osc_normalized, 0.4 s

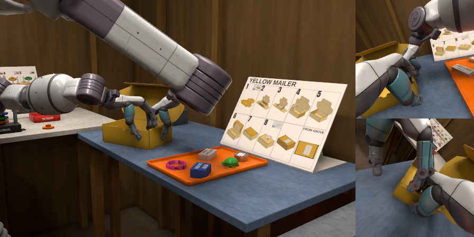R 654 -130 38, 10 -2 -99, 0 100 -2, 7, tips 22 46 151, 30 73 152, 6 74 152. L 555 -135 89, 33 -28 -90, -94 -1 -34, 70, tips 21 -13 153, 30 -103 155, 7 -104 154. Base. Camera -427 -907 362, 83 53 -19, 54 -84 0

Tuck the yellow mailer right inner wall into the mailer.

[0.000, 0.000, 0.000, 0.000, 0.000, 0.000, 1.00, -0.004, 0.009, 0.000, -0.002, -0.013, 0.004, 0.003, -0.016, -0.003, 0.003, -0.001, -0.076, 0.000, 0.000, 0.000, -0.18, 0.000, 0.000, 0.000, 0.000, 0.000, 0.000, -0.004, -0.003, 0.006, 0.000, 0.000, 0.000]
